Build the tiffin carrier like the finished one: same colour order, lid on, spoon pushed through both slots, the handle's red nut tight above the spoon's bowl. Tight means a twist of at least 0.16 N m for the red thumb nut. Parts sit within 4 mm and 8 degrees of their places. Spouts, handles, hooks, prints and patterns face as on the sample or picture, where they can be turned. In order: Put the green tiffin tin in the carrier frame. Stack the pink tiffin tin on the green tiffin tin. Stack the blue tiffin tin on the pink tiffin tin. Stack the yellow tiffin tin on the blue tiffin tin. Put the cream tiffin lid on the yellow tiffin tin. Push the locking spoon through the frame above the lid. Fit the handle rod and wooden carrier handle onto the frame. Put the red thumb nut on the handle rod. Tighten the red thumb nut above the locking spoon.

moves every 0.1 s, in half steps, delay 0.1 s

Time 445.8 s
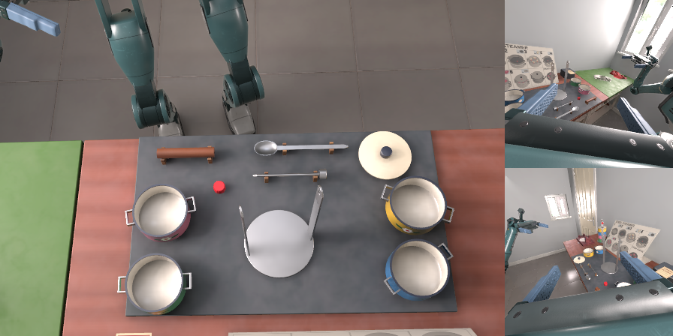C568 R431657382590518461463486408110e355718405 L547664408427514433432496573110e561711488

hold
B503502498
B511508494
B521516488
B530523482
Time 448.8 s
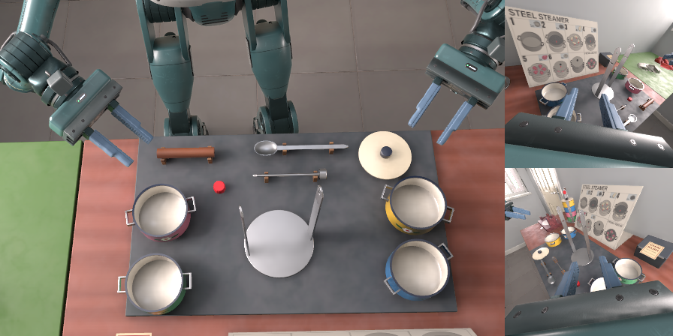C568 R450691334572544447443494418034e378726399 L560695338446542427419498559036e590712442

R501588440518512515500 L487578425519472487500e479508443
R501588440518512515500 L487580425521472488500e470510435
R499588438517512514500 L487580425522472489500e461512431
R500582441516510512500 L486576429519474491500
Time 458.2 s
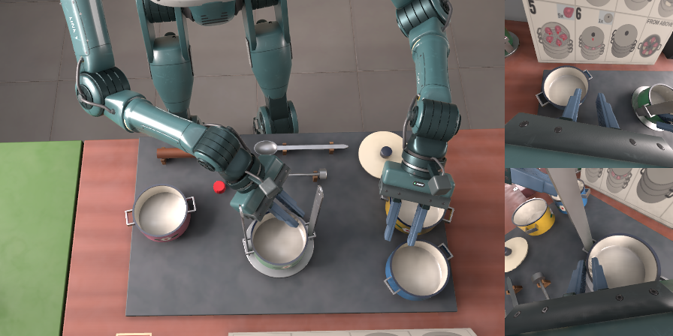C568 R512738321563569463448501414017e419724383 L555729307481569430403500526028e576716416

hold
hold
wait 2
R495484504
R487466508
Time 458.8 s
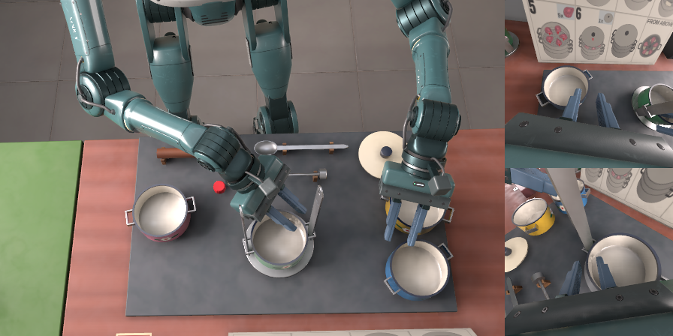C568 R512738321563569463448501414028e419724383 L555729307481569430403500526028e576716416

R471448514
R456440518498500499500e468500500
R435454523498500496500
R414476528498502496500
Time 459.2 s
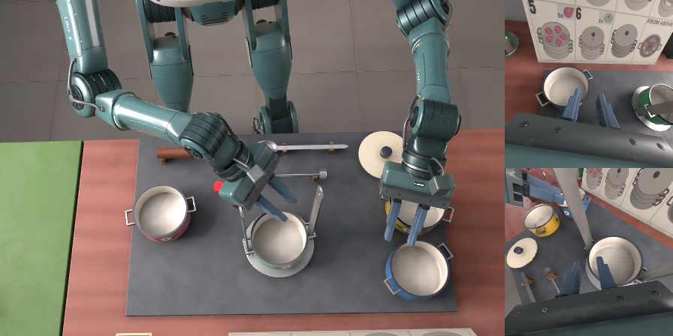C568 R506728324563568463448501414028e415723382 L555729307481569430403500526028e576715416

R403494530496502495500
R399502529495502494500
R396506530497502493500
R399506529497502493500
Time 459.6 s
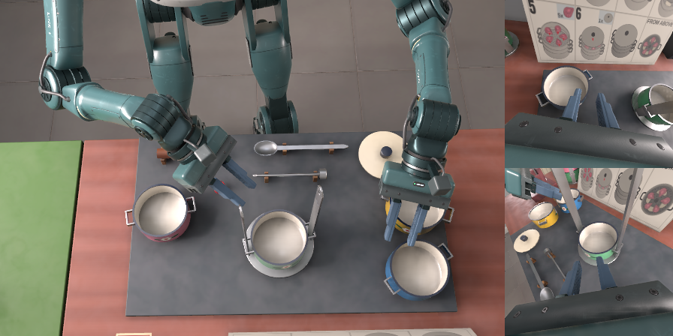C568 R486726330565564460447500415028e396727390 L555729307481569430403500526028e576715416

R398508531495504494500e406504571
R398508531495504494500e408496575
R403508527496502495500e412484573
R411508523498502496500
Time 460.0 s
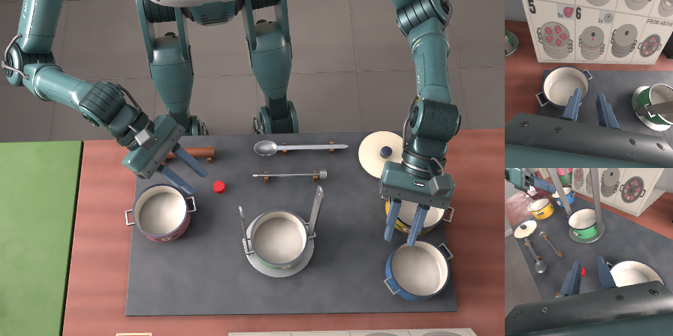C568 R464727337567560456445501416028e376728404 L555729307481569430403500526028e576716416

R433506519
R456502513498500499500
R478500507
R492502501
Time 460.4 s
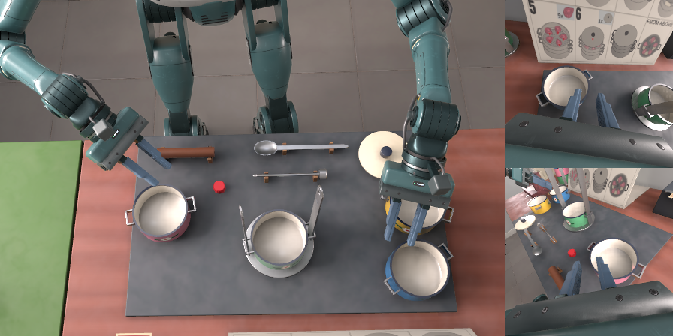C568 R450728341568557455445501417028e362723416 L555729307481569430403500526028e576716416

hold
hold
R512512494
R523526485
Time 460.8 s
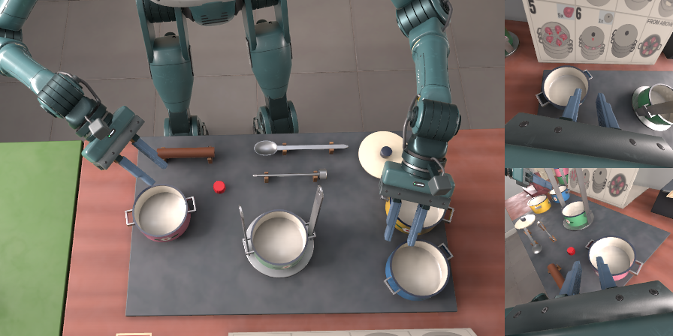C568 R449728341568557455445501417028e361722417 L555729307481569430403500526028e576716416

R533538477501502498500
R538544473
R532538479
R522526486
